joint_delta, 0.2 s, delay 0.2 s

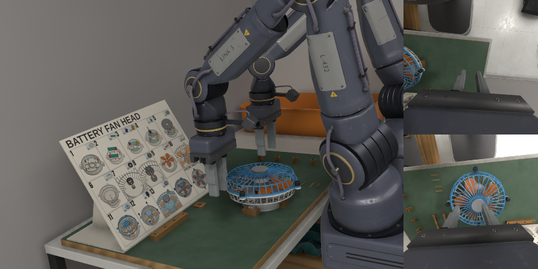R joints -46 30 -20 110 -10 52 33, 383 -52 171, 0 0 -100, -1 100 0, 52. L joints -21 6 -24 122 -22 54 11, 342 261 185, 0 0 -100, -2 100 0, 24. Torso joints 520. Base. Camera -223 1109 590, 55 -79 -27, -83 -54 -11

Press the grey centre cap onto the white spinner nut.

R492344470581449566485500 L501502500499501499499500 B500500500
